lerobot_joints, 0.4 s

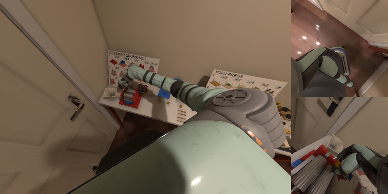R joints 39 25 -37 71 72 -65 -2, 535 -110 969, -1 -1 -100, 66 75 -2, 27, tips 13 19 105, 17 58 105, 4 58 106. L joints -7 9 -23 32 91 -17 69, 160 205 618, 53 -68 -51, 27 -43 86, 81, tips 13 10 103, 18 -89 104, 3 -90 105. Torso joints 443. Base. Head -29 57. Camera 53 -33 1562, 47 -26 -84, -48 -88 0
{"right_j1.pos": 39.3, "right_j2.pos": 25.5, "right_j3.pos": -37.2, "right_j4.pos": 71.0, "right_j5.pos": 72.1, "right_j6.pos": -65.2, "right_j7.pos": -1.6, "right_grip.pos": 33, "right_thumb_x.pos": 12.7, "right_thumb_y.pos": 18.6, "right_thumb_z.pos": 104.6, "right_index_x.pos": 17.5, "right_index_y.pos": 57.8, "right_index_z.pos": 105.2, "right_middle_x.pos": 3.6, "right_middle_y.pos": 58.2, "right_middle_z.pos": 105.6, "left_j1.pos": -7.3, "left_j2.pos": 9.2, "left_j3.pos": -22.6, "left_j4.pos": 32.3, "left_j5.pos": 90.7, "left_j6.pos": -17.2, "left_j7.pos": 69.5, "left_grip.pos": 100, "left_thumb_x.pos": 12.7, "left_thumb_y.pos": 10.4, "left_thumb_z.pos": 103.3, "left_index_x.pos": 17.8, "left_index_y.pos": -89.1, "left_index_z.pos": 104.2, "left_middle_x.pos": 3.4, "left_middle_y.pos": -89.6, "left_middle_z.pos": 105.2, "t1.pos": 442.7, "forward.pos": 0.0, "left.pos": 0.0, "turn_left.pos": 0.0, "pan.pos": -28.6, "tilt.pos": 57.2}

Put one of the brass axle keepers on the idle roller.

{"right_j1.pos": 39.5, "right_j2.pos": 28.4, "right_j3.pos": -36.5, "right_j4.pos": 76.5, "right_j5.pos": 73.9, "right_j6.pos": -69.3, "right_j7.pos": 2.8, "right_grip.pos": 35, "right_thumb_x.pos": 12.4, "right_thumb_y.pos": 18.7, "right_thumb_z.pos": 104.9, "right_index_x.pos": 17.5, "right_index_y.pos": 58.8, "right_index_z.pos": 105.2, "right_middle_x.pos": 3.7, "right_middle_y.pos": 59.2, "right_middle_z.pos": 105.6, "left_j1.pos": -7.3, "left_j2.pos": 9.2, "left_j3.pos": -22.6, "left_j4.pos": 32.4, "left_j5.pos": 90.6, "left_j6.pos": -17.2, "left_j7.pos": 69.5, "left_grip.pos": 100, "left_thumb_x.pos": 12.7, "left_thumb_y.pos": 10.3, "left_thumb_z.pos": 103.3, "left_index_x.pos": 17.8, "left_index_y.pos": -89.0, "left_index_z.pos": 104.3, "left_middle_x.pos": 3.4, "left_middle_y.pos": -89.5, "left_middle_z.pos": 105.2, "t1.pos": 442.7, "forward.pos": 0.0, "left.pos": 0.0, "turn_left.pos": 0.0, "pan.pos": -28.6, "tilt.pos": 57.2}
